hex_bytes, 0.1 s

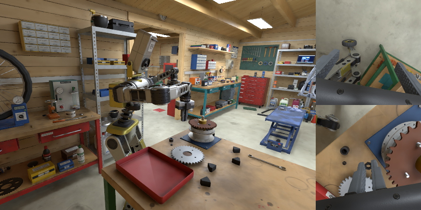R 177 353 995, 1 100 0, 92 -1 38, 12. L 153 287 1526, 0 100 0, 89 0 -45, 110. Base. Camera 500, 1 26 97, 100 -3 0

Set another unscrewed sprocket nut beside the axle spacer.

79B6D88C57FD7FBA03FF5800800800800800800000800800800
